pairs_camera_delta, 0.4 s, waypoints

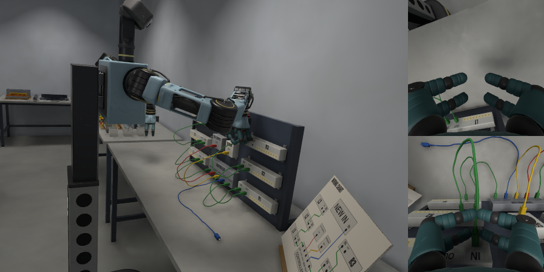R 145 43 1258, -6 97 24, -44 -24 87, 0, tips 19 -6 110, 19 8 110, -19 13 109, -19 -15 109. L -318 4 1708, -8 97 23, -15 -24 96, 24, tips 19 20 109, 19 -20 109, -19 -20 109, -19 20 109. Base. Camera 589, 9 -97 -22

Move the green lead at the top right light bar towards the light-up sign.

R: position x=+7 y=+1 z=+2 rotation rx=+0.4 ry=+0.0 rz=+0.0 grip=+1 thumb thumb_x=+0 thumb_y=+9 thumb_z=-6 index index_x=+0 index_y=-12 index_z=-9 middle middle_x=+0 middle_y=-10 middle_z=-7 ring ring_x=+0 ring_y=+11 ring_z=-8 | L: position x=+0 y=+0 z=+0 grip=-1 thumb thumb_x=+0 thumb_y=+0 thumb_z=+1 index index_x=+0 index_y=+0 index_z=+0 middle middle_x=+0 middle_y=+0 middle_z=+0 ring ring_x=+0 ring_y=+0 ring_z=+0 | base forward=+0 left=+0 turn_left=+0.0
